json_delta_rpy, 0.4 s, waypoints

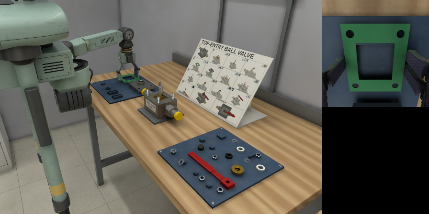R 632 446 18, 0 0 -100, 100 0 0, 96. Base. Camera 73 -834 534, 46 76 -46, 85 -52 0

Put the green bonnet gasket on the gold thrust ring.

{"arm": {"position": {"x": -0.9, "y": -10.2, "z": 35.2}, "grip": 0.77}, "base": {"forward": -0.2, "left": 0.2, "turn_left": 0.0}}
